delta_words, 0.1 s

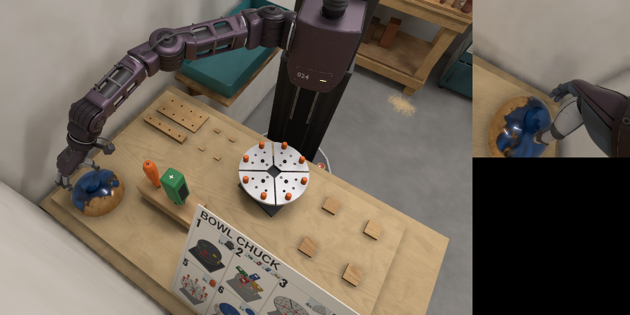R -397 739 372, 0 100 0, -75 0 -66, 68, tips 12 -1 105, 20 79 105, 5 79 105, -8 34 55, -18 33 50. Base. Camera 854, 1 86 51, 100 -2 0

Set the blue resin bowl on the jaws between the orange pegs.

R down 8 away 1 tipaway 0 close 1t500500500i500500500m500500500r500499500l500500500 B500500500
